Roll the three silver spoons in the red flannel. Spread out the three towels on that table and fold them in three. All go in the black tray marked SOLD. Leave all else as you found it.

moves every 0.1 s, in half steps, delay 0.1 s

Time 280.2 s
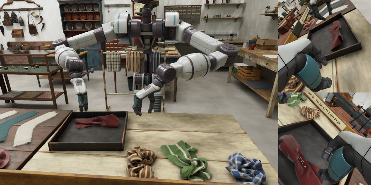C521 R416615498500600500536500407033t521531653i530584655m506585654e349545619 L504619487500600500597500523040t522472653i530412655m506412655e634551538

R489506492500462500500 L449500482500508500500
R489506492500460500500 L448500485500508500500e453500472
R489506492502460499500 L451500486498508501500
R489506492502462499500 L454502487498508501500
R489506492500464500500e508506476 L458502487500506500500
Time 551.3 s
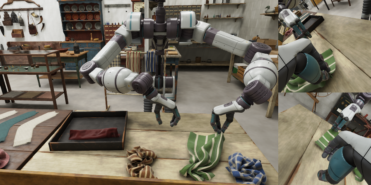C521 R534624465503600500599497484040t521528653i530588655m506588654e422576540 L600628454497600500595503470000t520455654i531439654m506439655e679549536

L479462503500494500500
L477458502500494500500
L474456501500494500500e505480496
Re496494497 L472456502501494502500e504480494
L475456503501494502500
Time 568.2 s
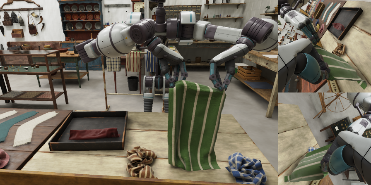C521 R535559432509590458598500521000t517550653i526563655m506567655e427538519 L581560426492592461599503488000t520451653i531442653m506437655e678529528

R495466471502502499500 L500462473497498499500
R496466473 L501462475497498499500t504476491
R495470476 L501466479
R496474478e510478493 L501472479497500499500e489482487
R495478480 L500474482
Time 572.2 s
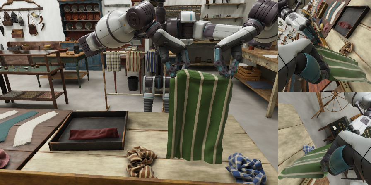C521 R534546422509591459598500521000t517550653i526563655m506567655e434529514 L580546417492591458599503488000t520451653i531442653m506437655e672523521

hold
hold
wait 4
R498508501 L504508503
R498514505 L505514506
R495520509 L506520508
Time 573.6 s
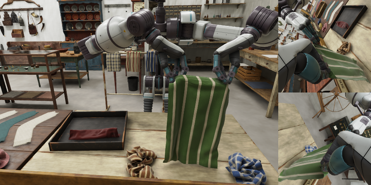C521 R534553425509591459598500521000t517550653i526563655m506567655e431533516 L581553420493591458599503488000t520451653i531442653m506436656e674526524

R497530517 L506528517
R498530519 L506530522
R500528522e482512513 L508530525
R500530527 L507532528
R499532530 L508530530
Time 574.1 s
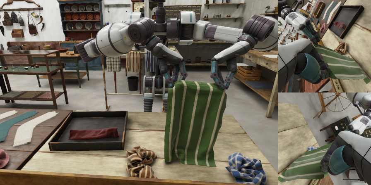C521 R534560431509591459598500521000t517550653i526563655m506567655e428537519 L582560426492591458599503488000t520451653i531442654m506436656e678529528

R498536532 L507534532e524502526
R498534532 L507536532
R501534533 L508534534
R501536533 L508536534
R501538533 L508538534
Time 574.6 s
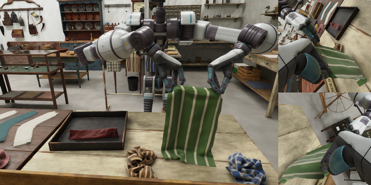C521 R535568440509591458598500521000t517550653i526563655m506567655e423543523 L583569434493590458599503488000t520451653i531442654m506436656e683530535

R500540536 L509540536
R500540536e479516521 L509540536
R500542538 L508544539
R501544539 L508544539
R501548539 L508548540
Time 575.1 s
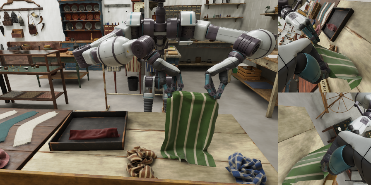C521 R536579449509591458598500521000t517550653i526563655m506567655e419547528 L584579444493590458599503488000t520450653i531442654m506436656e688533542

R501546539 L508544540
R500546540 L508546543
R500546542 L508546543
R500546542 L507548541
R500546542 L508548540
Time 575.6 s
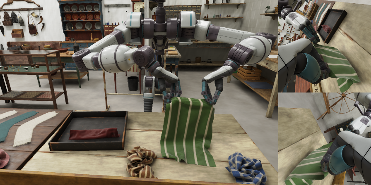C521 R537591460509591459598500521000t517550653i526563655m506567655e415554533 L585591455493591458599503488000t520450653i531442654m506436656e693535550

R500548542 L508546540e516496528
R501546539 L509546542e516494528
R501544539 L508546540
R502544541e486518522 L508548540
R501546539 L508546539
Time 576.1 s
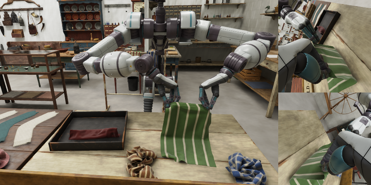C521 R538601470509591459598500521000t517550653i526563655m506567655e412561539 L586601465493590458599503488000t520450653i531442654m506436656e697535557

R501544539 L508544539
R500548540 L507548541
R500548540 L508548540
R502546541 L508548540
R502546541 L508546540
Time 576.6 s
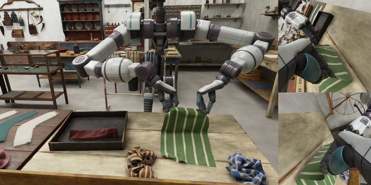C521 R539615481509591459598500521000t517550653i526563655m506567655e410566545 L587614476492591458599503488000t520450653i531442654m506436656e699536563

R501546539 L508546539
R500546538 L508548539
R500546538 L507546537
R500542536 L507544537
R501540535 L508542534
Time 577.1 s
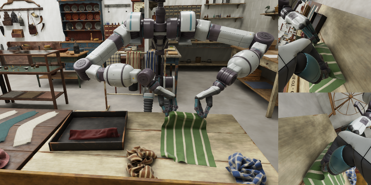C521 R540626491509591459598500521000t517550653i526563655m506567655e409573551 L588626486492591458599503488000t520450653i531442654m506436656e701537567

R502540532 L507542532
R501540530 L508540530
R501538529 L507538528
R499534525 L508534525499500498500
R499528521 L506530522
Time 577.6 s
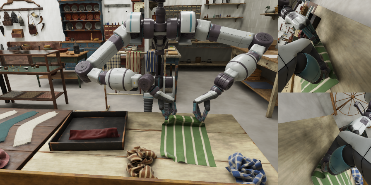C521 R541635499508591459598500521000t517550653i526563655m506567655e409579556 L589635494492591458599503488000t520450653i531442654m506436656e702538570

R500516513 L506518513
hold
R498502501
hold
hold
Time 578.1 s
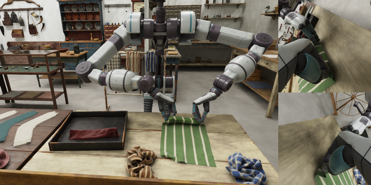C521 R542639501509591459598500521000t517550653i526563655m506567655e409581558 L589639496493590458599503488000t520450653i531442654m506436656e702539571

R497500508 L505502506
R499500516 L506502513
R497502521 L507504519
R497502526 L508504521
R498502528 L509504522
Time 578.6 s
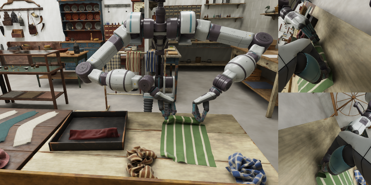C521 R542639505509591459598500521000t517550653i526563655m506567655e408581560 L590639499493590458599503488000t520450653i531442654m506436656e702538573

R498502528e490500512 L509504522
R500500527 L505502524
R503500525 L502502521
R504500522502500499500 L502502519504500500500
R503504521504500500500 L503504516509500500500t503495499i499498500m500498500
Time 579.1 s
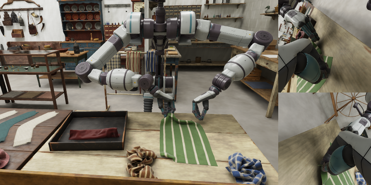C521 R542639511509591459598500521000t517549653i526562655m506566655e406582563 L591640504493590458599502488000t519450653i531442653m506440654e704536576

R503504521505500502500 L503506514515500499500e497496490
R503504521507500501500 L502510513521500498500m500498499
R502504519507500501500 L503510510523500498500t504487496i499507497m500503498
R502506519507500501500 L503510510523500498500t503490497i499507497m500503498
R502506517507500501500 L503506507519500498500t502497499i500502499m500501499
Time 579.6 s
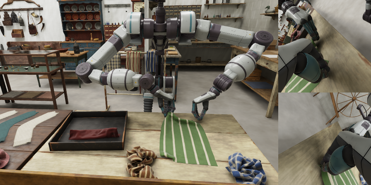C521 R542640517508593463598500521000t517549653i526562654m506565655e407583564 L592642509494596472599503489000t519448652i530437655m506437654e703536574

R502504513505500502500 L503506505515500499500t502501500i500500499m500499500
L500504504509500500500m500500499
L501502502504500498500m500501500
Li500501500
Lm500501500
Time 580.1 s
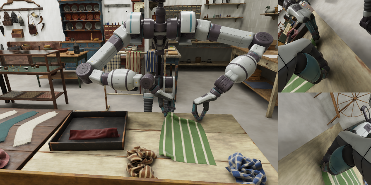C521 R543641519507594466598500521000t517549653i526562654m506565655e407584564 L593643511496598483599503489000t519449652i530436654m506436654e702538572

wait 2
L496492500
L489484501
L485482501
L482486500
L478494495
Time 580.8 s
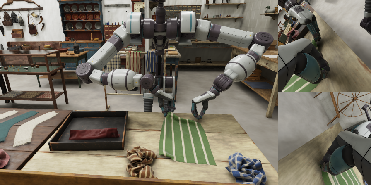C521 R543641519507594466598500521000t517549653i526562654m506565655e407583563 L591641511496598483599502489000t520449652i531436654m506437654e702538571

L474502493
L473506491
L478508491
L488512494
L495516498
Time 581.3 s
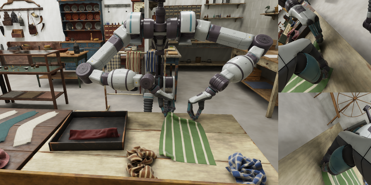C521 R543641519507594467598500521000t517549653i526562654m506565655e407584563 L585641509496598483599502489000t520449652i531436654m506437654e700542567

L498516501
L500512500i499505499m500504499
L500508500t502491497i499510497m500507498
Lt504482493i499516494m501509496
L504502500t505477491i498517493m501509496
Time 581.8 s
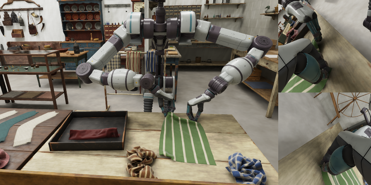C521 R543641519507594466598500521000t517549653i526562654m506565655e407583563 L584644509496598483599502489000t519450653i530437655m506438654e699544566

L509502500
L514500502
L517500503t506478492i503517493
L521500501
L523500502
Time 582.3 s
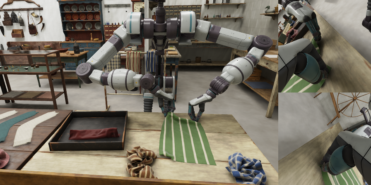C521 R543641519507594467598500521000t517549653i526562654m506565655e407583563 L586644509496598483599502489000t517450652i525438654m506440654e700542567

L524500504
L524500504
L524500504
L523500502
L519500502
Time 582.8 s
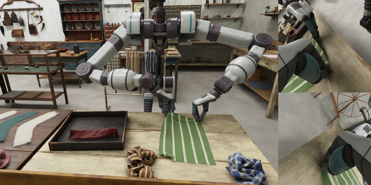C521 R543641519507594466598500521000t517549653i526562654m506565655e407583563 L592644510496598483599502489000t517450652i526439654m506440654e702539571

L514500502
hold
hold
hold
Lt504495499i504501499m500497500
Rt507524491i503485494m500493496 Lt504498499i504499500m500496500
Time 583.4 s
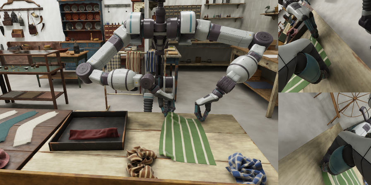C521 R543641519507594467598500521000t517549653i526562654m506565655e407583563 L596644510496598483599502489000t517450652i526439654m506440654e703537573

R498500501t506507497i504498499m500504499 Lt503501499i504497500m499496500
R496502500t504487500i502520502m500518500 Lt502500499i501499500
R494502501t503478500i501520500m500523501 Lm500499500
R494500501t504476500i501526499m500519501
R494500501t501486500i501514499m500509500 Lm501500500
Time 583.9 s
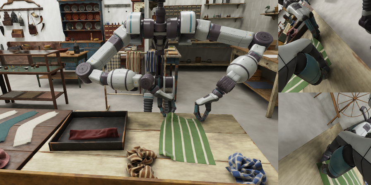C521 R542641519507594467598500521007t520545653i529570656m506575654e406583564 L596644510496598483599502489000t519450652i530436654m505436654e703537573

R494500501t500496500 Lm500501500
R492500502t500501500i500501500 Lm500501500
R489500501 Lt502499500
R489500501t500501500
R487500502
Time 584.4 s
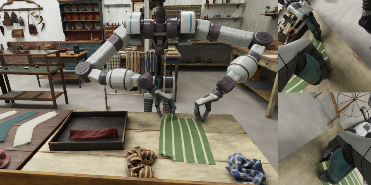C521 R540641520507594466598500521041t522527653i530589655m506589655e405582565 L596644510496598483599503489000t519450652i530436654m505436654e703537573

R487500502
R487500504
R485500505 Li500501500
R484500503
R484500503
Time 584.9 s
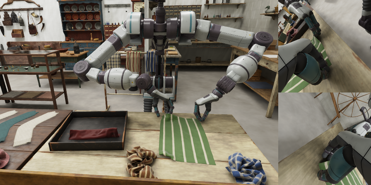C521 R536641521507594466598500521041t522528653i530589655m506589655e402580568 L596644510496598483599503489000t519450652i530436654m506436654e703537573

R483500506
R482498509 Lt502498500
R479496512
R479496517
R478494519
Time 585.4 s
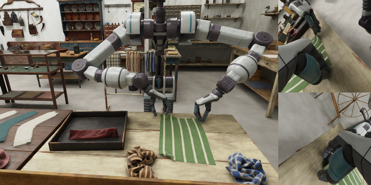C521 R532641523507594466598500521041t522528653i530589655m506589655e398578571 L596644510496598483599503489000t519450652i530437655m506436654e703537573

R478494519
R478494519
R484496517
R489496510
R493498503
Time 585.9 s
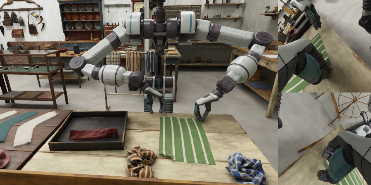C521 R526639528507594466598500521041t522528653i530589655m506589655e392574577 L596644510496598483599502489000t519450652i530437655m506436654e703537573

R498500501
hold
hold
R501490493 L501490497t502500500i500498500m500499500
R500478487 L499476494t501509501i500488502m500490501
R500470482 L497466490t501519501i501479501m500486500
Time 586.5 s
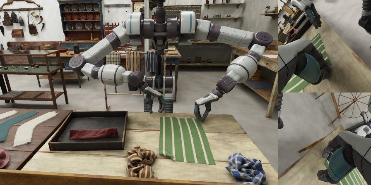C521 R525638528507594466598500521041t522528653i530589655m506589655e392573577 L596644510496598483599502489000t519450652i530436655m506436654e703537573

R499468480 L497464490t501522501i500477500m500482500
R499470476 L497464486i500484499m500485499
R500474473 L497468484i499493499m500489500
R499478467503502501500 L494476478t500502500m500494500e496496487
R501480457504502500500 L491478469503500501500e491502478
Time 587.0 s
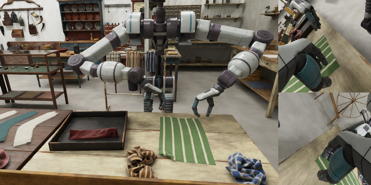C521 R525631523507594466598500521041t522528653i530589655m506589655e392570573 L595635507496598483599502489037t521472653i530412655m505416654e704534573

R502484445509504500500 L490480456504500500500e487510469
R504486436513506500500 L489482445506500499500e483516461
R507484428516508501500 L486482434509500500500
R508484420516510501500 L487484426509500500500
R508486416518510500500 L484484421508500498500
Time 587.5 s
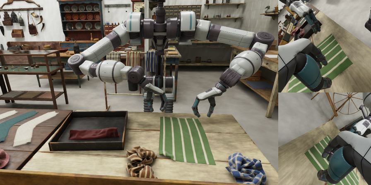C521 R526626508506597475599498516041t522528653i530589655m506589655e396568562 L592629495496599488599503489041t521473653i530412655m505412654e700537564

R508488412518510500500e539490443 L482486418510498497500
R509488409519512502500 L480486414510498497500
R509490409518512500500 L482488413508500498500e456518432
R508492412516512501500 L482492418506500499500e455514435
R505494415512510501500 L484492421506500499500
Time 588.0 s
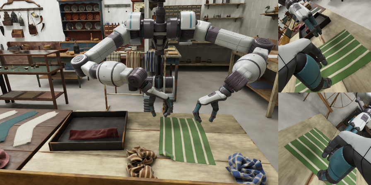C521 R528622484504600493600497506041t522528653i530589655m506589655e408566547 L587625473497600497599503489041t521473653i530412655m505412654e689544547

R506494421507508501500 L484492426
R507500428505508502500 L485496432502500499500
R506500430501506502500 L485502436
R504502431498506501500e534492470 L487504437e460506459
R501510433498506501500e533494473 L486508440
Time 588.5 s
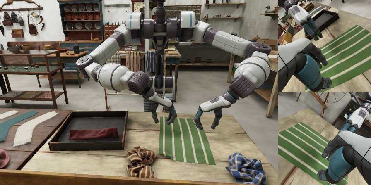C521 R529621463503600501600497498041t522528653i530589655m506589655e419566536 L583624453497600501599503489041t521473653i530412655m505412654e676549533

R501514433498506501500e538498473 L486512438
R503516434e541500474 L486518440
R503516432498504501500e542500473 L488516439
R502518435498506501500e543500475 L487516442
R502522441e542502477 L487520446
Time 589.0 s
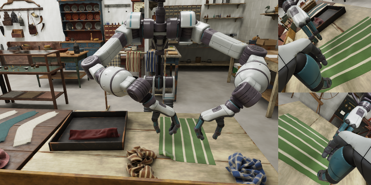C521 R529624447502600501600498494041t522528653i530589655m506589655e430565528 L579627438497600501599503489041t521473653i530412655m505412654e663552522

R502518445497504499500e541500480 L488518452
R501516453e538500482 L490516456
R502512459498502501500 L492510461
R502510468500502500500 L493510472
R501504479 L497506484
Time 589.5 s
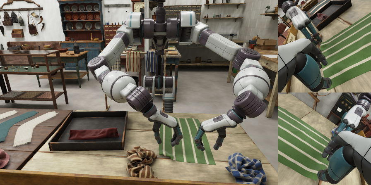C521 R530629431503600500600497491041t521528653i530589655m506589655e442565522 L576631424497600501599503489041t521473653i530412655m505412654e650554513

R501500493498502501500
hold
hold
hold
hold
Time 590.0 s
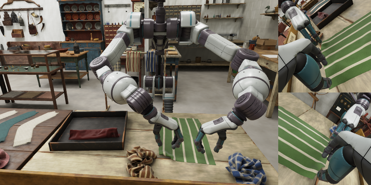C521 R530630428502600500599498489041t522528653i530589655m506589655e444565521 L575632421497600500599503489041t521473653i530412655m505412654e648555512

hold
R498500501
R498500501
hold
hold
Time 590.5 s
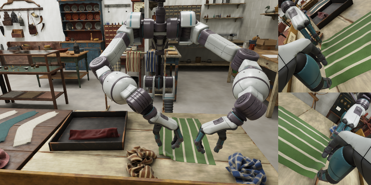C521 R530630428502600500599498489041t522528653i530589655m506589655e443565521 L575632421497600500599503489041t521473653i530412655m505412654e648555512

hold
R501508502 L499508498
R501518506 L498516496
R502526508 L496522497
R502528508 L496524497
R501530511 L496526497
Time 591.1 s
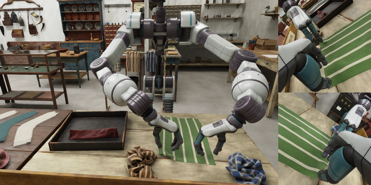C521 R530634429503600500599498489041t522528653i530589655m506589655e444567522 L575636421497600500599503489041t521473653i530412655m505412654e646556512

R501532511 L499528498
R501526506 L497524499
R502522504 L499520498
R501520502 L499518498
R499518503 L500518500
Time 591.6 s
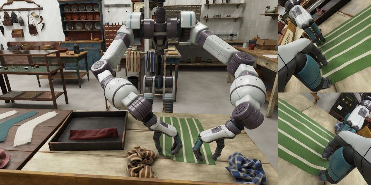C521 R530641431502600500599498489041t522528653i530589655m506589655e445570524 L574642420497600500599503489041t521473653i530412655m505412654e643559512

R500512500 L500512500
R500508500 L500508500
R500504500
hold
L500504500t501500500
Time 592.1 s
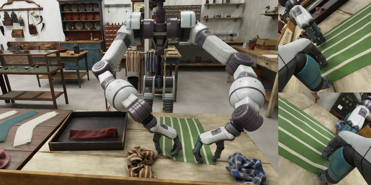C521 R530643431502600500599498489040t521528653i530589655m506589655e446572524 L574644420497600500599503489041t521473653i530412655m505412654e642561512

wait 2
R502504499t500503500i500497500m500496500 L497504499t501496500i500504500m500503500
R504504498t500505500i500495500m500495500 Lt501495500i500505500m500505500
R504504500m500495500e499496498 L496504500i500505500
R506504499t500506500i500495500m500495500 L494504501t500496500i500505500m500505500
R508504498t500506500i500495500m500495500 L494504501t500496500i500505500m500505500
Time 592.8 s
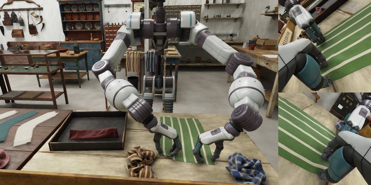C521 R531643431502600500599498489033t521530654i530584655m506584655e446571524 L574644420498600500599502489032t521469653i530416655m505417654e642561511

R508504498t500506500i500495500m500495500 L494504501t500496500i500505500m500505500
R506504499t500506500i500495500m500495500 L493504499t500495500i500505500m500505500
R506504499t500507499i500495500m500495500 L491504500t500495500i500505500m500505500
R509504500t500507499i500495500m500495500 L491504500t500495500i500506500m500505500e501496497
R509504500t500507500i500495500m500494500 L494504501t500495500i500506500m500505500e501496497
